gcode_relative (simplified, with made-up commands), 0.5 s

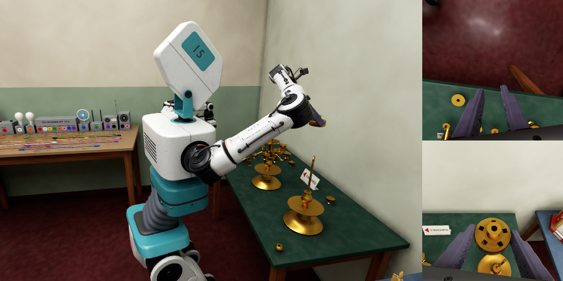R 594 -191 484, 63 -32 -71, -45 -89 0, 66. L 506 588 144, 8 0 -100, 0 100 0, 32. Base. Camera -267 -848 741, 45 83 -34, 88 -47 2

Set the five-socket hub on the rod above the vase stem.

T1 G91 G1 X0.0 Y0.0 Z0.0 A0.0 B0.0 C0.0 S56.4
T2 G91 G1 X-0.3 Y0.8 Z-0.2
M100 (base) 25.5 -3.7 -13.1
